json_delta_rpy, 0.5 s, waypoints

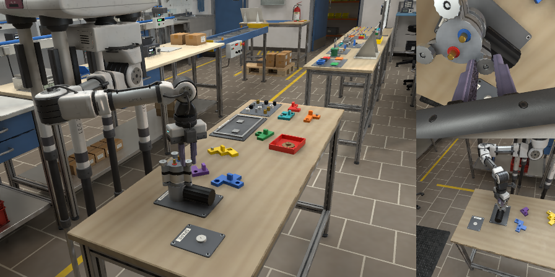R 619 -84 145, -1 -1 -100, 47 88 -1, 23. Base. Camera 1315 -788 628, -60 70 -39, 76 64 -4

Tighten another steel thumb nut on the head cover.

{"arm": {"position": {"x": -0.6, "y": 0.7, "z": 0.0}, "rotation": {"roll": 0.0, "pitch": 0.0, "yaw": -10.6}, "grip": 0.00}, "base": {"forward": 0.0, "left": -0.1, "turn_left": 0.0}}
